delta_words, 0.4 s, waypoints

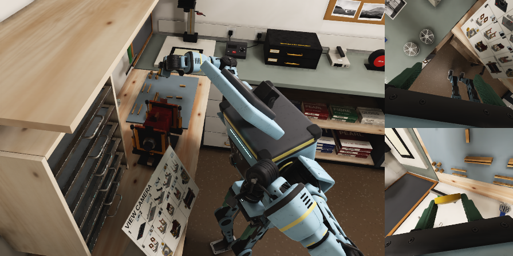R -152 909 1481, -37 64 67, -17 66 -73, 51. L 162 821 471, -24 97 -10, -38 0 92, 110. Base. Camera 1175, 2 68 73, 100 -3 0

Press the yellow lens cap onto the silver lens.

R right 46 up 37 near 132 tipaway 4 ccw 13 tipright 20 close 10 L down 1 tipaway 0 B500500500
